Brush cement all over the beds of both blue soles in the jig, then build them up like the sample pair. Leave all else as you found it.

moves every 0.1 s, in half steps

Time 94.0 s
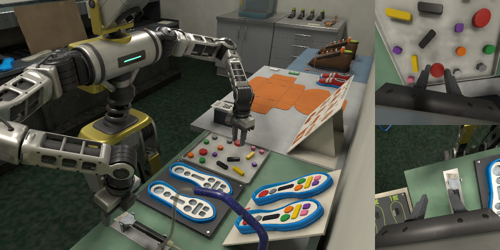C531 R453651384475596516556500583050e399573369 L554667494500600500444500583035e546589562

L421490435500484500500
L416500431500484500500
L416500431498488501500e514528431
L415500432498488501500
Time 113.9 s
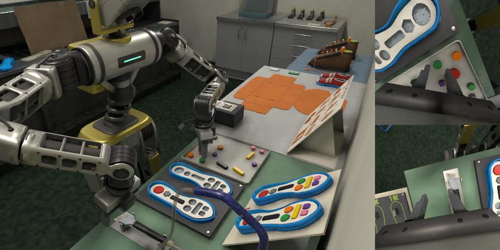C531 R453651384475596516556500583050e399573369 L518669477500600499481501598037e536619547

L500506500500488500500
L498512501501478502500
L498516501501472502500
L500516500500470500500
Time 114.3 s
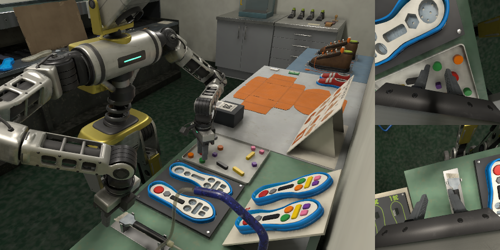C531 R453651384475596516555500583050e399573369 L517671477500600500465500594037e535620547

L500516500502476499500
L500516500502484499500
L500518500
L500520500
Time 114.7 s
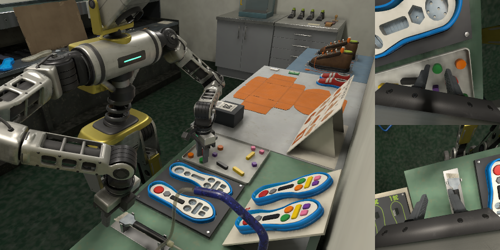C531 R453651384475596516555500583050e399573369 L517675477500600501455499590037e533622547

hold
L498504501
hold
L500500500500500500483
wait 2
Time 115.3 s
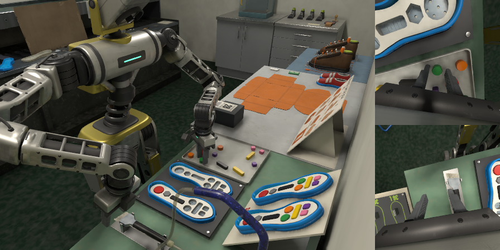C531 R453651384475596516555500583050e399573369 L517676477500600501456499590037e532623548

hold
hold
hold
hold
hold
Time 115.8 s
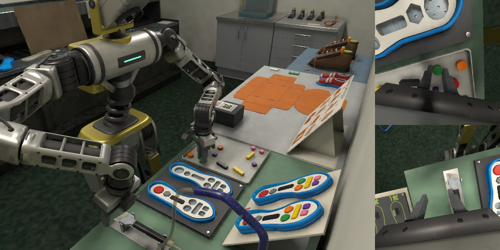C531 R453651384475596516555500583050e399573369 L517676477500600501456500590024e533623548

L500490500500500500493e507492500
L500470500500500500504
L496456486
L491454459
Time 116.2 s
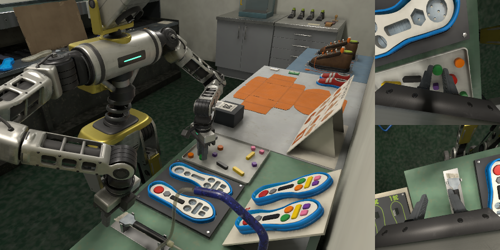C531 R453651384475596516555500583050e399573369 L517671476500600500456500590024e534621546

L486464438500508500500
L486482434500522500500
L482494427500530500500
L479500415498532501500
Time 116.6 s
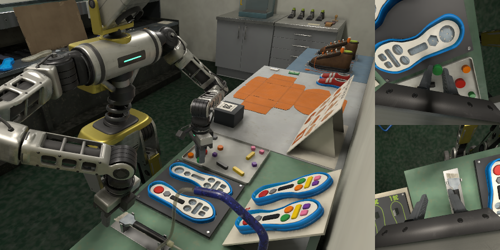C531 R453651384475596516555500583050e399573369 L514666462500600501468499595024e534624530

L479500403498530501500e494496401
L477500400500528500500e490490398
L476500398500528500500
L477500400498530501500
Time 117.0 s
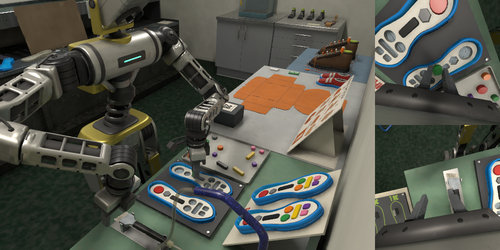C531 R453651384475596516555500583050e399573369 L509666441500600501489499599024e532622508

L478500406498530501500
L481500418497530499500
L483500426499528498500
L485502432500524500500
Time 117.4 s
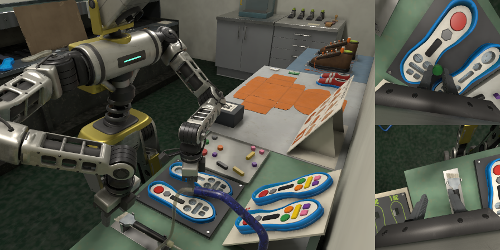C531 R453651384475596516555500583050e399573369 L505666423500600501511499599024e526618491

L486506438498518501500
L487510447
L492510463
L497506483
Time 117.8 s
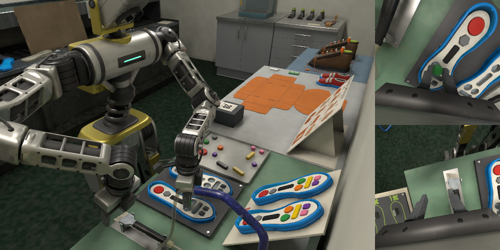C531 R453651384475596516555500583050e399573369 L502668412500600500519500598024e519614482

hold
L500500500
hold
L500504500
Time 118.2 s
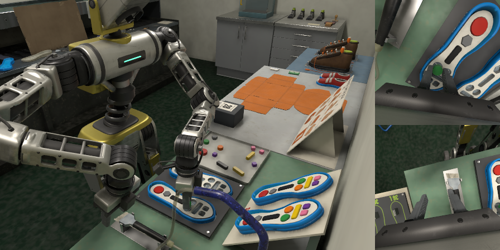C531 R453651384475596516555500583050e399573369 L502668411500600500519500598024e519614481

L500514500
L500520500
L498518501
L500512500
